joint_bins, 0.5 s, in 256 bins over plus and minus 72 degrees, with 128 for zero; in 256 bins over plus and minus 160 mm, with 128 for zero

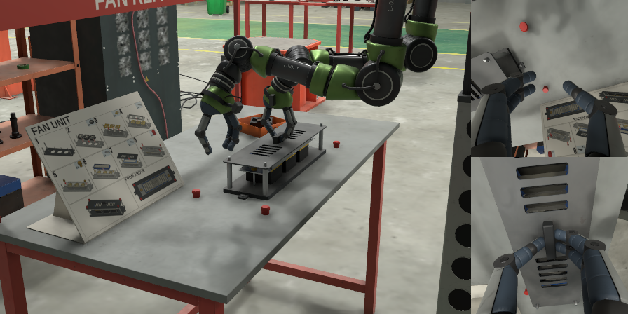R joints -36 0 94 -24 -64 -140, 456 1 114, -4 -1 -100, -100 0 4, 11, tips 0 -14 145, 12 14 146, -12 14 146. L joints 9 -3 107 -32 -81 -126, 470 345 178, 0 0 -100, 42 91 0, 42, tips 0 30 145, 12 -29 147, -12 -29 147. Torso joints 836. Base. Camera -261 1616 647, 45 -83 -32, -88 -47 -1

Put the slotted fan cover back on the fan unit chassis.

134 129 138 127 116 129 77 128 112 130 128 142 129 128 143 130 126 131 121 126 130 133 84 128 128 128 128 128 128 128 128 128 128 128 128 128
